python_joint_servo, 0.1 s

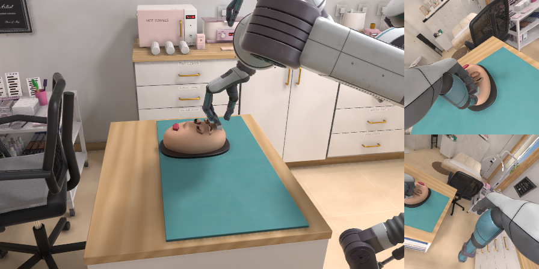R joints 36 81 49 112 88 -103 15, 515 -587 1157, 0 0 -100, 100 0 0, 119, tips 21 -14 152, 30 130 154, 6 130 155. L joints 147 2 -104 106 73 -87 115, 631 -232 912, -1 0 -100, -99 -17 0, 18, tips 21 -38 154, 30 -76 155, 5 -77 155. Torso joints 284. Base. Camera 678 849 1371, 1 -90 -44, -100 -1 0
right.servo_j([0.635, 1.416, 0.850, 1.952, 1.530, -1.806, 0.270])
right.gripper.move(0.119)
right.move_thumb(0.021, -0.014, 0.152)
right.move_index(0.030, 0.130, 0.154)
right.move_middle(0.006, 0.130, 0.155)
left.servo_j([2.572, 0.033, -1.809, 1.855, 1.280, -1.515, 2.007])
left.gripper.move(0.018)
left.move_thumb(0.021, -0.038, 0.154)
left.move_index(0.030, -0.076, 0.155)
left.move_middle(0.005, -0.077, 0.155)
torso.move(0.284)
base.move(0.000, 0.000, 0.000)

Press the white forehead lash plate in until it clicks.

left.servo_j([2.571, 0.033, -1.810, 1.856, 1.278, -1.515, 2.009])
left.gripper.move(0.009)
left.move_thumb(0.021, -0.043, 0.154)
left.move_index(0.030, -0.070, 0.155)
left.move_middle(0.005, -0.073, 0.155)
